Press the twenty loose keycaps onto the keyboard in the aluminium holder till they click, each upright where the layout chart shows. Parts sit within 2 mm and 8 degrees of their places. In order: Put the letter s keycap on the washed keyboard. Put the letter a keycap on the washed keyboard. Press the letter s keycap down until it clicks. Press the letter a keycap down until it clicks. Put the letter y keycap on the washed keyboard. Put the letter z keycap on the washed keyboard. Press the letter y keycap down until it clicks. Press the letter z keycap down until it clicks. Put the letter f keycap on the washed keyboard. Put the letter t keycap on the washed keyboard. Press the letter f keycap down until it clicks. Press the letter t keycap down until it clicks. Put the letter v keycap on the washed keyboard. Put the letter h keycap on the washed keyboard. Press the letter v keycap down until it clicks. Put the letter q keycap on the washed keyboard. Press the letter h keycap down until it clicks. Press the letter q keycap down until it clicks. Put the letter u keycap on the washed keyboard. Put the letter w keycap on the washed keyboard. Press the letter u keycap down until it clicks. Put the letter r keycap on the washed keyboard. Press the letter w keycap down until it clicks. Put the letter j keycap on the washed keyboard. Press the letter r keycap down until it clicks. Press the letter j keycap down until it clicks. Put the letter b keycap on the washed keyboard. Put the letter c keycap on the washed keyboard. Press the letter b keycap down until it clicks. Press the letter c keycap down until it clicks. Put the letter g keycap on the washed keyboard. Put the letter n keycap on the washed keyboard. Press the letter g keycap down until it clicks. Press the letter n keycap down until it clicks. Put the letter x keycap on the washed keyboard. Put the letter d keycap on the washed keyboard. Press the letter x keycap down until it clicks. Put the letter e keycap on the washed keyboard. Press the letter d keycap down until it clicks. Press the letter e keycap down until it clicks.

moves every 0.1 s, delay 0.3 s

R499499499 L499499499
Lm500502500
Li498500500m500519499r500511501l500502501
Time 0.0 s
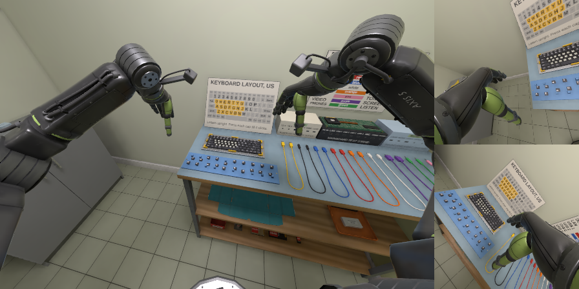C540 R553557342500600499480501598096t515488623i521606624m504606625r487607622l472604602e616547289 L459565356500600500520500402096t515512623i521394624m504394625r487393622l472396602e408548289

Li496500500m500544485r500542494l502524507
Li495500500m501554462r502563467l506554496
Lm502539457r503549448l507560468
Li498500500m502516471r502521458l505536455
Ll501510466
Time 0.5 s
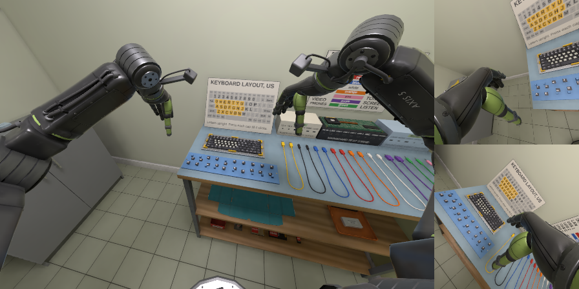C540 R552557342500600499480501598096t515488623i521606624m504606625r487607622l472604602e616547289 L459565356500600500521500402085t515512623i518395624m504430616r487425619l473413608e408548289

Lm500501494
Lm500500495r500500498l500498495
Rm500498500 Lr500500498l500499497
Ri498500500m500481499r500489501l500498501 Lr500500498l501500498
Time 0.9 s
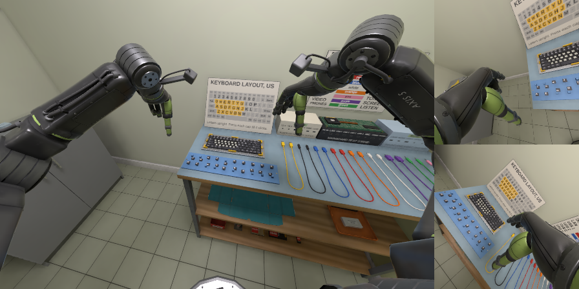C540 R552557342500600499480501598096t515488623i521606624m504606625r487607622l472604602e616547289 L459565356500600500521500402072t515512623i515395624m506456579r490461570l478462564e408548289

Ri496500500m500456485r500458494l502476507 Lr500500498
Ri495500500m502446462r502437467l506446496
Rm502461457r503451448l507440468
Ri498500500m502484471r502479458l505464455 Lr500499499
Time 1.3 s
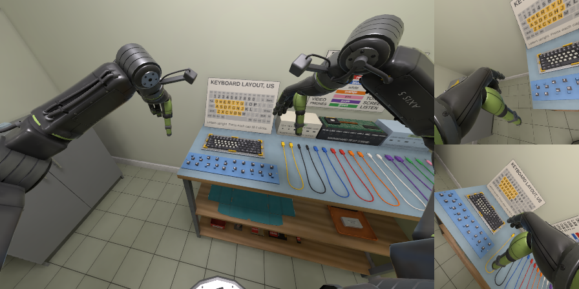C540 R553557342500600499480501598096t515488623i520606624m504593625r487598623l472602604e616547289 L459565356500600500520500402072t515512623i515394624m506456574r490461568l479461560e408548289

Rl501490466
Rm500499494l500501485
Rm500500495r500500498
R499499498r500500498l500501497
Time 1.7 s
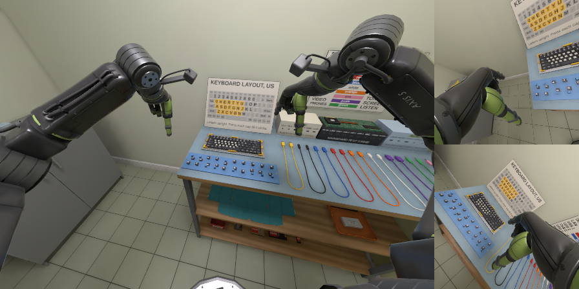C540 R553557342500600499480501598072t515488623i516605624m506544580r490539572l479538569e616547289 L459565356500600500520500402072t515512623i515394624m506456574r490460567l479461560e408548289

R497500497499500501500r500500498
R494502496498500503500r500500498
R491504495496500505500
R489506493494500507500r500501499l501500500
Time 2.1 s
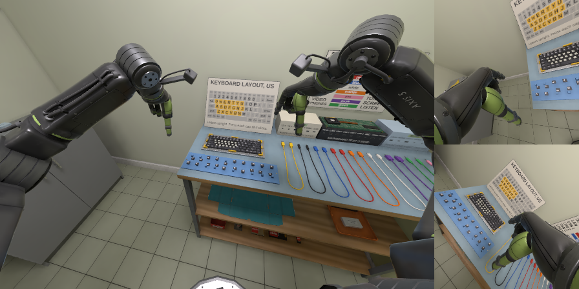C540 R552557342500600499480501598072t515488623i515606624m506544574r490539569l478539560e616547289 L459565356500600500520500402072t515512623i515394624m506456574r490460566l479461560e408548289

R486507491493500509500r500501499
R482508489491500511500
R480508486489500513500
R478508484487501515500e502502497
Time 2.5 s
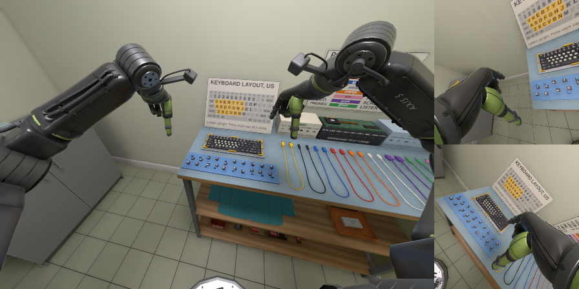C540 R548560340491599491479507598072t515488623i515606624m506544574r490540567l479539559e616548289 L459565356500600500521500402072t515512623i515394624m506456574r490460566l479461560e408548289

R476507482484503517500
R474505480481504518500
R473503478478504519500
R473499477476506521500
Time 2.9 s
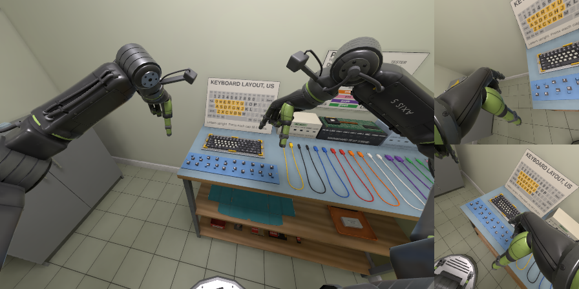C540 R538563333471592474478520595072t515488623i515606624m506544574r490540567l479539559e617550288 L459565356500600500520500402072t515512623i515394624m506456574r490460566l479461560e408548289

R473495477473508522500
R474491478469509522500
R476486481465510521500
R479482485462511521500e503506496
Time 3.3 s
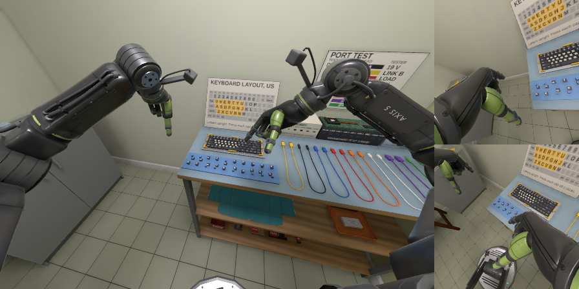C540 R526563323443565450476545586072t515488623i515606624m506544574r490540567l479539559e617553287 L459565356500600500520500402072t515512623i515394624m506456574r490460566l479461560e408548289

R481479490459512521500e505504494
R485476496456513520500e504507494
R489474504453514519500
R493474512452513519500
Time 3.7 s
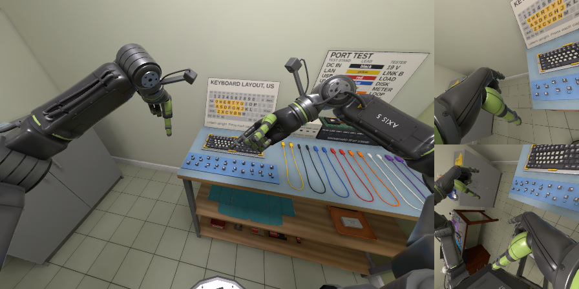C540 R515555315421511440468576556072t515488623i515606624m506544574r490540567l479539559e618557286 L459565356500600500520500402072t515512623i515394624m506456574r490460566l479461560e408548289

R497474519452513519500
R501471525455512520500
R504470529459511521500e501502498
R507470533462511520500
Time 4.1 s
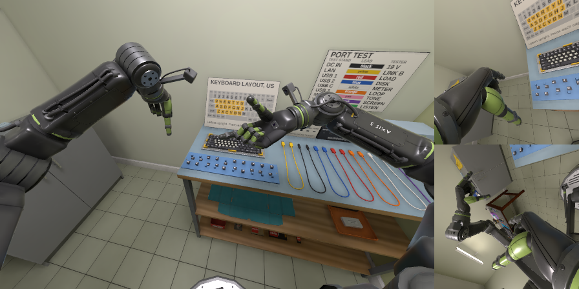C540 R510541320416453472450587503072t515488623i515606624m506544574r490540567l479539559e620559284 L459565356500600500521500402072t515512623i515394624m506456574r490460566l479461560e408547289

R509472536465511519500
R511478537466511518500e500500501
R513486538465511517500e501498500
R513494536464509515500e498500502
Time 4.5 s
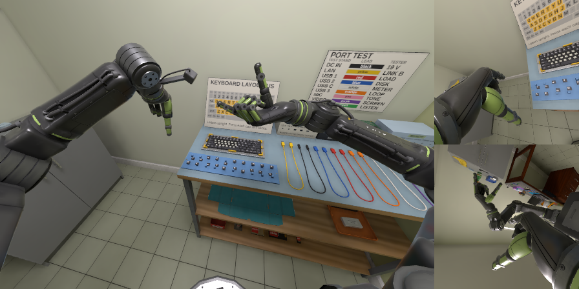C540 R514528336434428524425558467072t515488623i515606624m506544574r490540567l479539559e620561283 L459565356500600500520500402072t515512623i515394624m506456574r490460566l479461560e408548289

R512504534463508514500e500501501
R510512530462507512500e500500501
R507520525462505510500e500501501
R504523519463503509500
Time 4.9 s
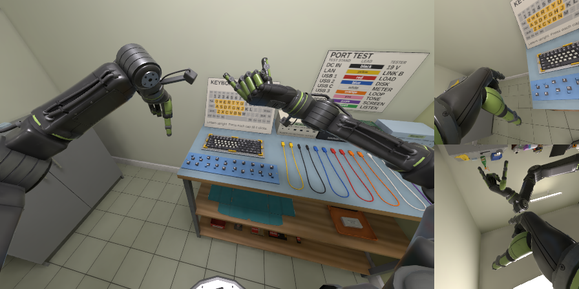C540 R520525355458442569410516459072t515488623i515606624m506544574r490540567l479539559e620562283 L459565356500600500520500402072t515512623i515394624m506456574r490460566l479461560e408548289

R501529512462501508500
R498533505462500506500e500501501
R495537498461499504500e498502503
R491544490459498502500e496502505
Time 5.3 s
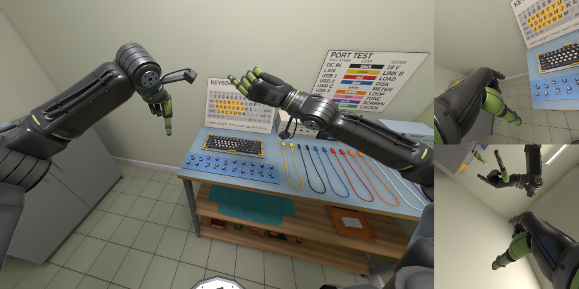C540 R524536367469486594408480466072t515488623i515606624m506544574r490540567l479539559e620561284 L459565356500600500520500402072t515512623i515394624m506456574r490460566l479461560e408548289

R490545484460497499500e497502505
R491544480463497495500e494503508
R494539478467499493500e493504509
R497535477471500492500e495503507
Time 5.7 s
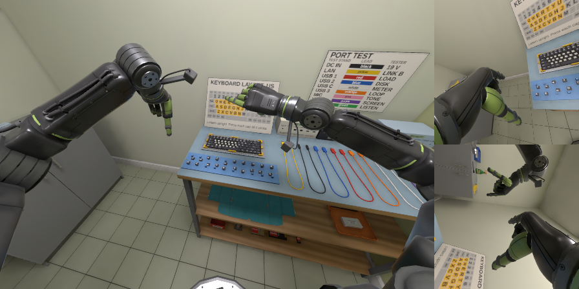C540 R521557365466541585410459484072t515488623i515606624m506544574r490540567l479539559e619561285 L459565356500600500520500402072t515512623i515394624m506456574r490460566l479461560e408548289

R499532477474500491500e495504507
R501527477477500491500e493504508
R502523477479500491500e494504507
R503520477480501491500e494503507
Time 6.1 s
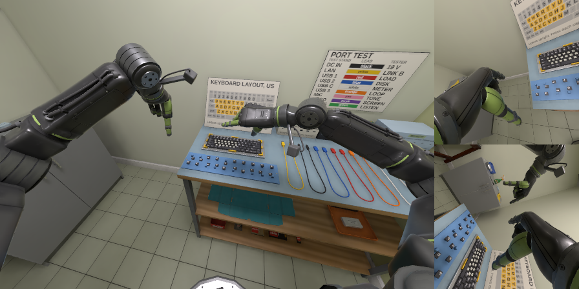C540 R520576354472579555406465501072t515488623i515606624m506544574r490540567l479539559e617562288 L459565356500600500521500402072t515512623i515394624m506456574r490460566l479461560e408548289

R504517479482501491500e494503507
R505514480485501492500e494503506
R505511482487501493500e496504504
R505508484488500493500
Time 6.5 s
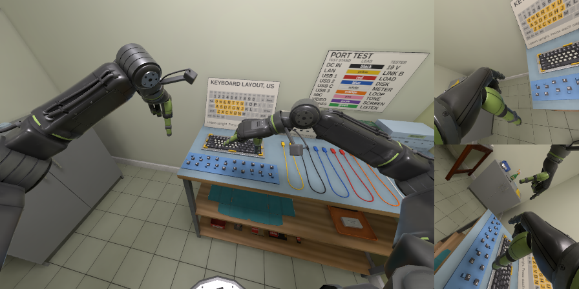C540 R522587343484595527403480511072t515488623i515606624m506544574r490540567l479539559e614564291 L459565356500600500520500402072t515512623i515394624m506456574r490460566l479461560e408548289

R504506487490500494500
R503504489493500495500
R503503491495500496500
R502502493496501497500
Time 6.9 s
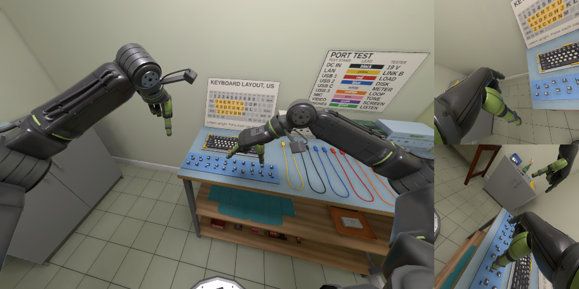C540 R525592335495600508401494514072t515488623i515606624m506544574r490540567l479539559e613565293 L459565356500600500521500402072t515512623i515394624m506456574r490460566l479461560e408548289

hold
R499499498
hold
hold
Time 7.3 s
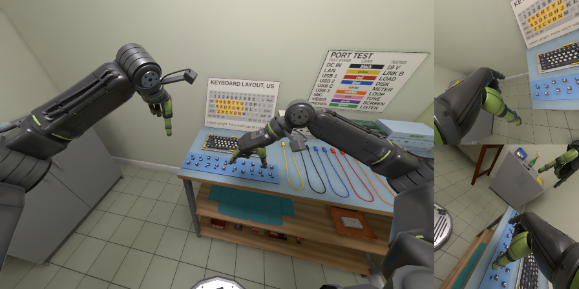C540 R526594332500600500401500515072t515488623i515606624m506544574r490540567l479539559e612565293 L459565356500600500521500402072t515512623i515394624m506456574r490460566l479461560e408548289

hold
hold
R499498498
hold
R499498498
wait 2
Rt500505501i500495501 L494505489500507500500t500495501i500505501
Rt500512502i500489502 L487512478500516500500t500488502i500511502
Rt500514501i500486501 L480518468500525499500t500486501i500514501
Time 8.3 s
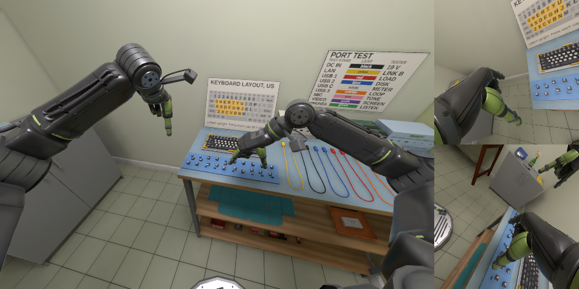C540 R526593332500600500401500515072t515488623i515606624m506544574r490540567l479539559e612565293 L459565356500600500520500402072t515512623i515394624m506456574r490460566l479461560e408548289

Rt500511498i500487494 L476523461500531499500t500489498i500513494
Rt500510492i500489489 L474526457500534499500t500490492i500511489
Rt500512484i500489483 L474527456500535500500t500488484i500511483
Rt501510485i501490488 L474527456500535500500t501490485i501510488
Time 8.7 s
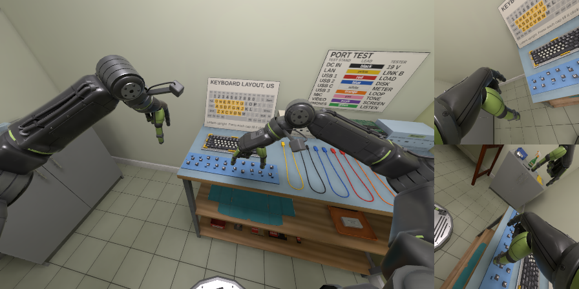C540 R526593332500600500401500515055t515499625i515594626m506544574r490540567l479539559e612565293 L454570348500600500498500400055t515501625i515406626m506456574r490460566l479461560e397554282

Rt501511490i501490494 L475527457499535499500t501489490i501510494
Rt501511496i501490499 L478524461499532499500t501489496i501510499
Rt501508499i501495500 L481520467499527499500t501492499i501505500
Rt501507499i501495500 L486515475499520500500t501493499i501505500
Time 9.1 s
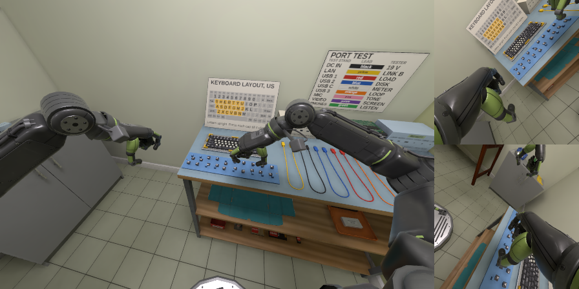C540 R526593332500600500401500515031t516514610i516577609m506544574r490540567l479539559e612565293 L443582329499600501449501414031t516486610i516423609m506456574r490460566l479461560e379565262

Rt499498499i500498499r500500499 L490510483500514500500t499502499i500502499r500500499
Rt500503498i501492497m500500497r500500497l500500498 L495505490500508500500t500497498i501508497m500500497r500500497l500499498e496498490
Rt500501500i500498500m501500500r500500499l500499500 L498501495499503500500t500499500i500501500m499500500r500500499l500499500
Rt501502501i500500501m500500501r500500501l500500501 Li500500501m500500501r500500501l500500501
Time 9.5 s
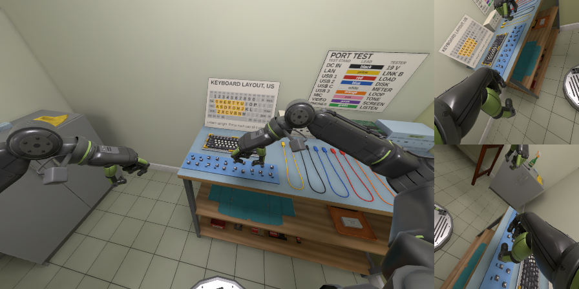C540 R526593332500600500401500515016t517525607i517568608m506544574r490540567l479539559e613565294 L435592315500600501419500441016t517475607i517432608m506456574r490460566l479461560e372569246

Rt500502500i500498500m500500501r500500501l500500501 Lt500498500i500502500m500500501r500500501l500500501
Rt501509497i502491496m500500497r500501498l500501498 Lt501491497i502509496m500500497r500499498l500500498
Rt500501500i500501500m500500501r500501500l501500500 Lt501499500i500499500m500500501r500500501l501500500
Rr500500501l500500501 Lt500502501i499496502r500500501l500500501
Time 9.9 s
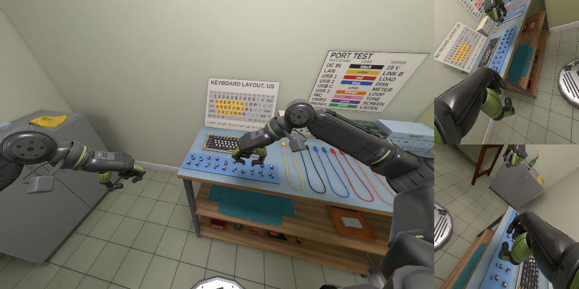C540 R526593332500600500401500515012t517527606i518565607m507543574r490540565l479539559e612565294 L433593313500600500415500448012t517473606i518435607m506457574r490460565l479461559e371569244

Rm500500502 Lm500500502
R501499499i499502501
L500499498
hold
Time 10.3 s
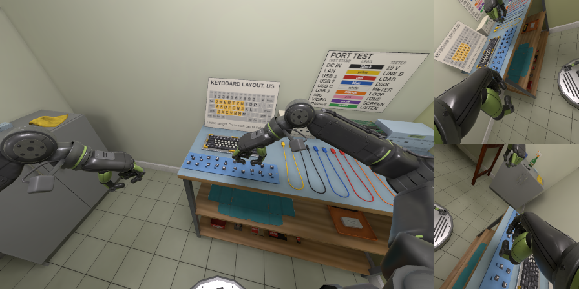C540 R526593332500600500401500515008t517530606i518563607m506543574r490540566l479539559e612565294 L433593313500600500415500447008t518470605i518436607m506457574r490460566l479461559e371569244

hold
hold
B503501496
B512503485
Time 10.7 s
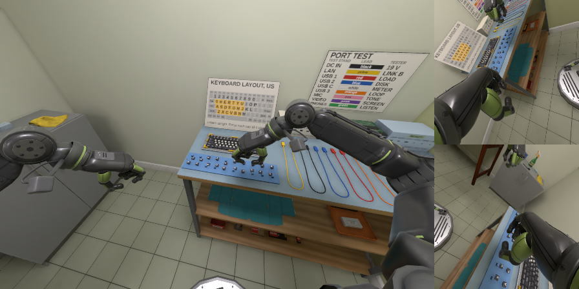C540 R526593332500600500401500515011t517529606i517565608m506543574r490540566l478539560e612565294 L433593313500600500415500447011t517472606i518435608m506457574r490460566l478461560e371568244

B524505470
B536507455
B546509444
B551510437
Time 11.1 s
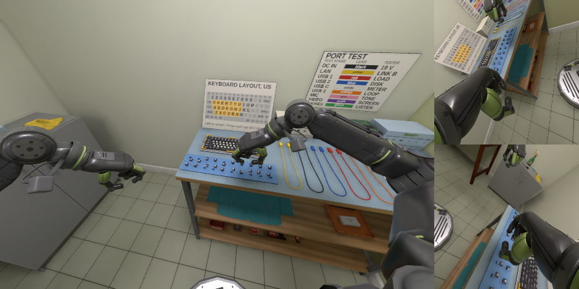C539 R526593333500600501401500515011t517529606i517565608m506543574r490540566l478539560e611565296 L433593313500600501415500447011t517472606i518435608m506457574r490460566l478461560e371569243

R500500501499500500500 B553510434
B552510436
B547509442
B538508452
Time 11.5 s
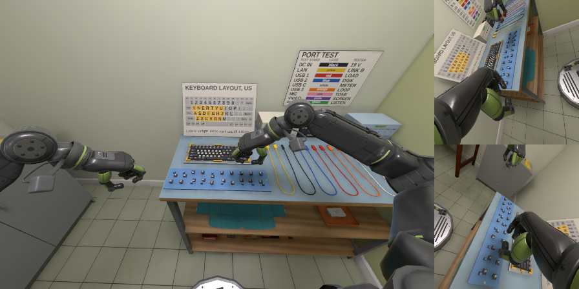C540 R526593332500600500401500515011t517529606i517565608m506543574r490540566l478539560e612565294 L433594313500600500415500447011t517472606i518435608m506457574r490460566l478461560e373569238

L502497497 B528506465
B516503480
hold
hold
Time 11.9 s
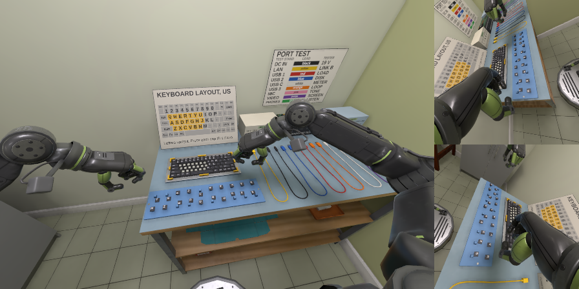C540 R527594331500600499401500515011t517529606i517565608m506543574r490540566l478539560e613565292 L434594312500600499415500447011t517472606i518435608m506457574r490460566l478461560e372568239

hold
hold
hold
hold
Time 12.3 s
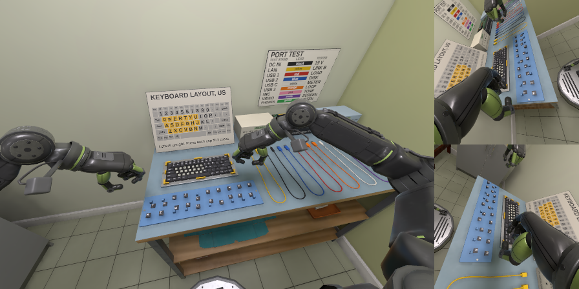C540 R526593331500600500401500515011t517529606i517565608m506543574r490540566l478539560e613565293 L433593312500600500415500447011t517472606i518435608m506457574r490460566l478461560e371568243

hold
hold
hold
hold
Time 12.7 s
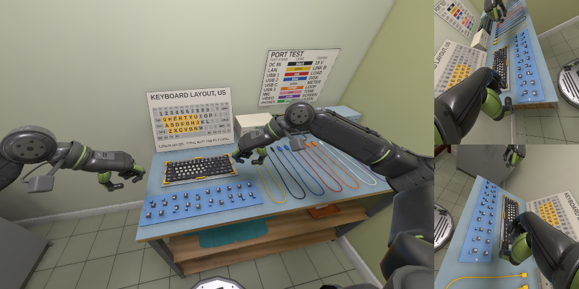C540 R526593332500600500401500515011t517529606i517565608m506543574r490540566l478539560e612565293 L433593313500600500415500447011t517472606i518435608m506457574r490460566l478461560e371568243

hold
R502510497500497500500 L506505502500493500500
R505523494500493500500 L512511503500484500500
R509534492500489500500 L519518504500476500500
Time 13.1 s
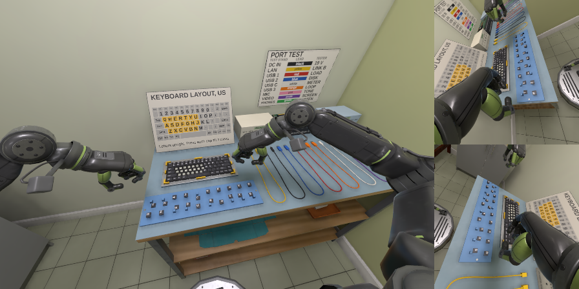C540 R526593332500600500401500515011t517529606i517565608m506543574r490540566l478539560e612565294 L433593313500600500415500447011t517472606i518435608m506457574r490460566l478461560e371568244

R511541490500487500500 L523522506500470501500
R511542490500487500500 L526524507500467501500
R509538491501488500500 L526525508501465500500
R507530493501491500500 L526525508501465500500
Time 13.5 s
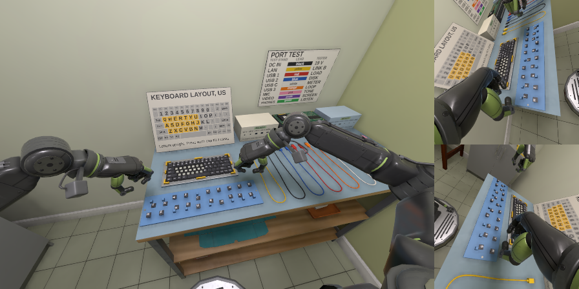C540 R529605329500600500400500503011t517529606i517565608m506543574r490540566l478539560e614568291 L439600315500600499433499426011t517472606i518435608m506457574r490460566l478461560e372570244

R506521495500493500500 L525524507501466500500
R504511497500496500500 L523521506501469500500
R501504498 L520518505501474500500
R500501498500499499500 L514514503500480501500
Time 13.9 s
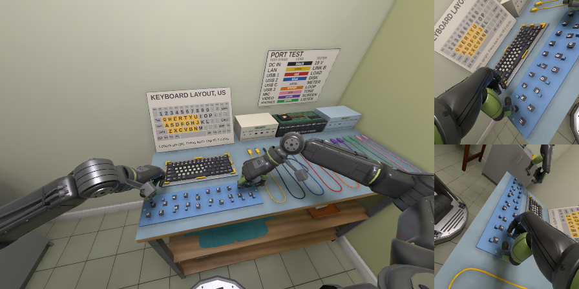C540 R532621326500600500401500486011t517529606i517565608m506543574r490540566l478539560e615573287 L450611318500600499478499402011t517472606i518435608m506457574r490460566l478461560e378578255

L509509501500486501500
R499498499 L505505500500492500500
L502502500
hold
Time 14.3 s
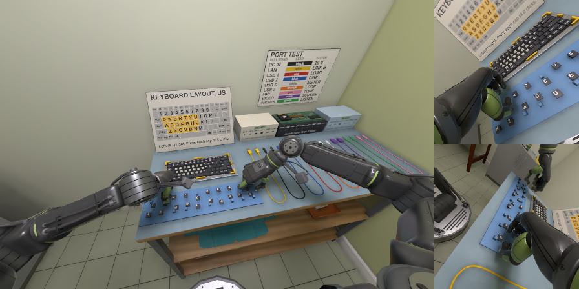C540 R533623325500600500401500483011t517529606i517565608m506543574r490540566l478539560e615574287 L458619321500600500514500401011t517472606i518435608m506457574r490460566l478461560e391588267

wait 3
R499499499
hold
R499499499
hold
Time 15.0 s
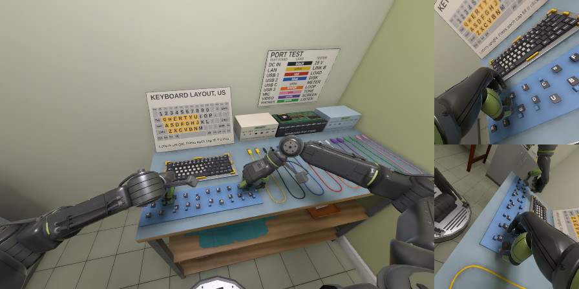C540 R533623325500600500401500483011t517529606i517565608m506543574r490540566l478539560e615574287 L459620321500600500519500402011t517472606i518435608m506457574r490460566l478461560e394589269

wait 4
R499503498500501500500
R498508497500502500500
R499511497
R499510498
R500508499
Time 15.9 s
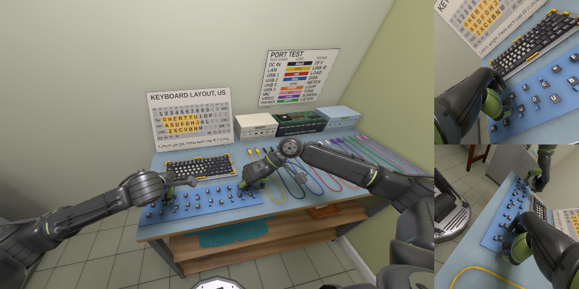C540 R533624325500600500401500484011t517529606i517565608m506543574r490540566l478539560e615574287 L459620321500600500519500402011t517472606i518435608m506457574r490460566l478461560e394589269

R500506499t500505500i500495500
R499504499
Ri500495500
Ri500495500
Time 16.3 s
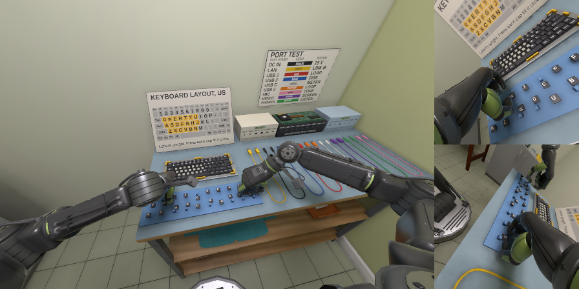C540 R533629325500600500401500485011t517529606i517565608m506543574r490540566l478539560e615576286 L459620321500600500519500402011t517472606i518435608m506457574r490460566l478461560e394589269

Rt500501500i500495500
Rt500498499i500499499
Rt501501498i501497497m500500498r500500498l501500498
Rt501504497i501496497m500500497r500500497
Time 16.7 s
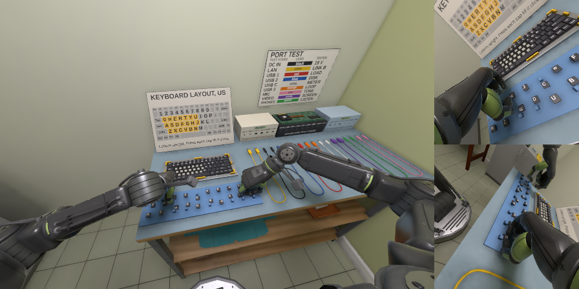C540 R533630325500600500401500485004t517533607i518560608m507543574r490540566l478539560e615576286 L459620321500600500519500402011t517472606i518435608m506457574r490460566l478461560e394589269

Rt501505498m500500497r500500497l501500497
R499498499t500506498i501494498m500500497r500500497
R499497500m500500497r500500497l501500498
R499493500i501493497m500500497r500500497l500500498
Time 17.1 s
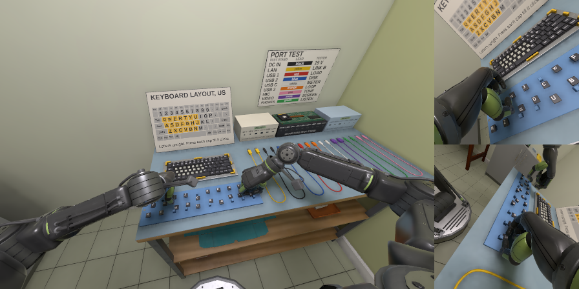C540 R533630325500600500401500485004t518533606i518559608m507543572r490540564l479539558e615576286 L459620321500600500519500402011t517472606i518435608m506457574r490460566l478461560e394589269

R499490500t500506497m500500497r500500497l500500498
R499489499
R499490499m500500497r500501497l500501498
R499492499e501495501
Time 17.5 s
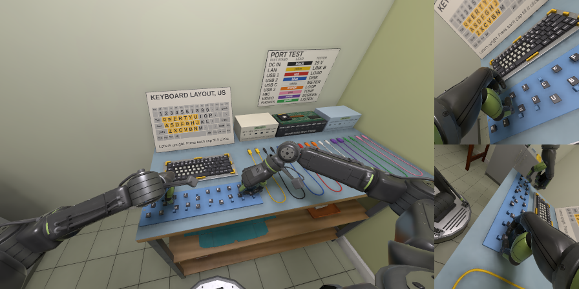C540 R533628325500600500401500485004t518533607i518559608m507543568r490540561l479539555e615576287 L459620321500600500519500402011t517472606i518435608m506457574r490460566l478461560e394589269

R497493500
R487494504m500501498r500501499l500501498
R474495509
R458496515
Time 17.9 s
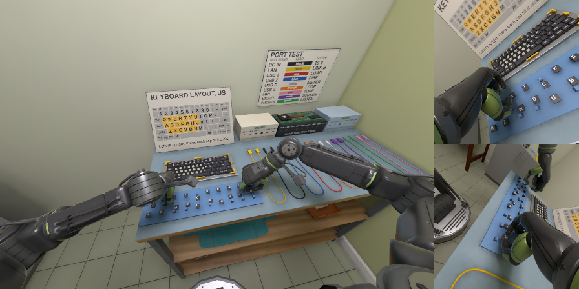C540 R532624325500600500401500485004t518533607i518559608m507544565r490541558l479540553e615574287 L459620321500600500519500402011t517472606i518435608m506457574r490460566l478461560e394589269

R446496519500499500500m500501499r499501499
R441496520
R441496521501499500500e449504533
R441497521e446501529
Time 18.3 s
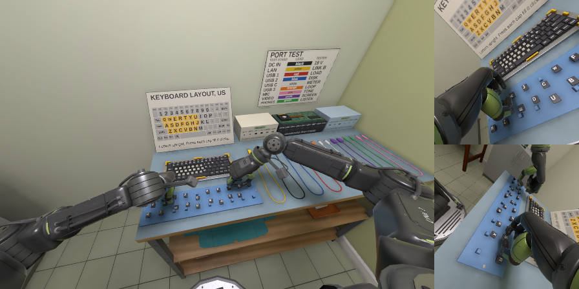C540 R518623331500600499401500485004t518533607i518559608m507545563r490542557l478541551e607577295 L459620321500600500519500402011t517472606i518435608m506457574r490460566l478461560e394589269

R441499521501499500500e443499525
R441500521
R443501521501499501500
R449502518501499501500
